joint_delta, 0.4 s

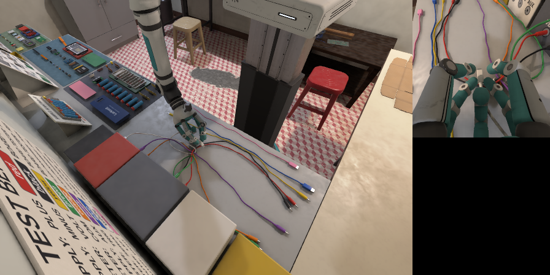R joints 27 83 98 -108 -56 142, 436 30 43, 13 82 -56, 51 -53 -67, 25, tips 0 -29 147, 28 -9 147, 7 9 149, 12 -17 93, -12 -5 150. Torso joints 940. Base. Camera 717 393 669, -40 -44 -80, -72 70 -3

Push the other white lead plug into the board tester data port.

R506490582711486415485t500501500i500500500m495496497r500500500l506503497 B500500500
